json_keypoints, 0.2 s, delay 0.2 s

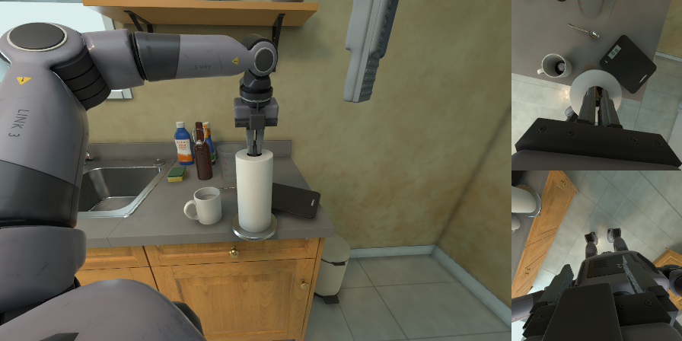R 276 49 1323, 0 0 -100, 0 -100 0, 94. L 480 378 1166, 21 23 -95, 75 -67 0, 11. Camera 128 62 1323, 68 60 -43, 66 -75 0
{"right": {"points": [276.5, 48.4, 1442.6, 276.4, 105.5, 1322.6, 276.3, -8.5, 1322.5]}, "left": {"points": [454.8, 350.5, 1280.0, 491.3, 367.1, 1165.8, 467.9, 388.0, 1165.6]}}

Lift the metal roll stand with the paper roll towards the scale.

{"right": {"points": [275.5, 47.7, 1442.9, 275.5, 104.9, 1323.0, 275.4, -9.1, 1322.8]}, "left": {"points": [454.0, 349.8, 1281.0, 499.8, 358.0, 1166.8, 457.8, 395.6, 1166.6]}}
